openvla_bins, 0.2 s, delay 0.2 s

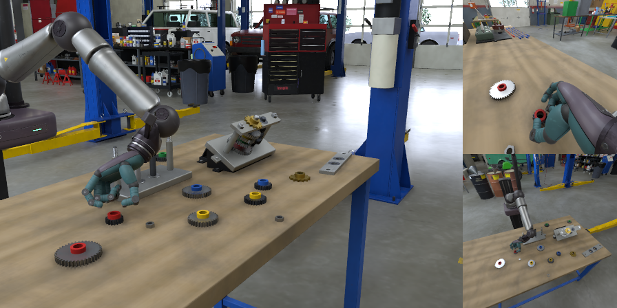R -251 117 948, 9 94 -34, -99 4 -14, 23, tips 16 21 107, 17 73 107, 6 44 74, -10 40 66, -22 39 59. Base. Camera 1256, 0 -96 -27

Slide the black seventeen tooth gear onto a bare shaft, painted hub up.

128 132 129 128 128 128 42 129 133 129 129 125 129 128 128 128 128 128 128 128 128 128 128 128 128
